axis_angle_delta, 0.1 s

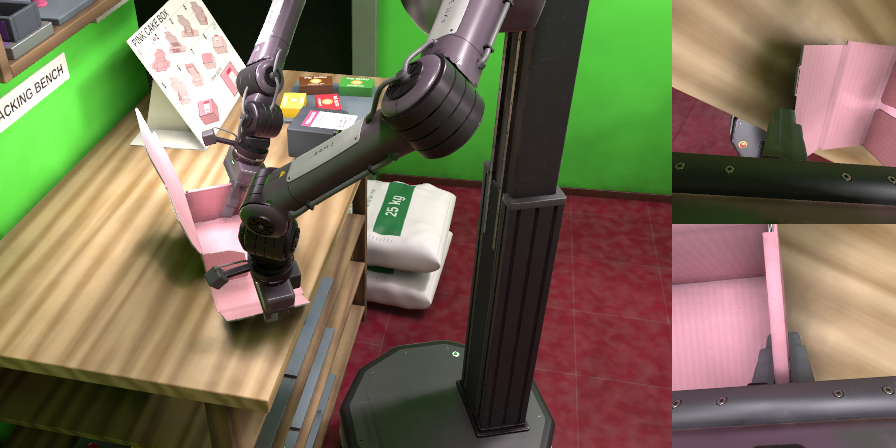R 473 -103 850, 41 6 -91, 16 -99 1, 9. L 413 262 877, 5 -28 -96, 17 -94 28, 0. Base. Camera 434 1208 1710, -11 -81 -57, -99 15 -2

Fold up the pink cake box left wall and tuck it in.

right position: 0.0 0.0 -1.0; rotation: 0.28 -0.96 -0.03 2.1; gripper: 0.2
left position: 0.2 -1.9 0.4; rotation: -0.98 -0.18 -0.05 8.7; gripper: 2.8
base: 0.0 0.0 0.0
